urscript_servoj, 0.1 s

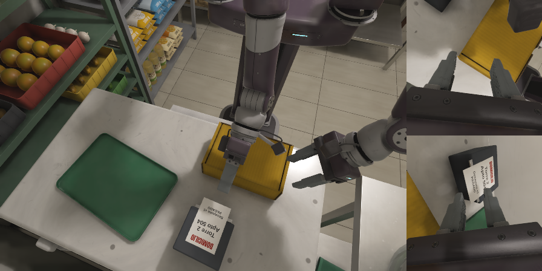R joints -27 53 16 93 45 -39 74, 594 -24 124, 79 -9 -61, 61 -6 79, 32. L joints 9 39 25 86 59 41 51, 523 132 155, 18 -54 -82, -95 -32 0, 56. Torso joints 818. Base. Camera 770 -11 682, -46 -17 -87, -30 95 -3
servoj([-0.4790, 0.9307, 0.2815, 1.6309, 0.7774, -0.6865, 1.2987]) # right
rq_move(170) # right
servoj([0.1485, 0.6793, 0.4295, 1.4959, 1.0316, 0.7120, 0.8844]) # left
rq_move(104) # left
set_torso([0.818])
set_base([0.000, 0.000, 0.0000])

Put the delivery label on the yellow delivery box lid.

servoj([-0.4732, 0.9423, 0.2811, 1.6181, 0.7695, -0.6877, 1.3014]) # right
servoj([0.1480, 0.6801, 0.4287, 1.4953, 1.0308, 0.7126, 0.8861]) # left
set_base([0.000, 0.000, -0.0002])
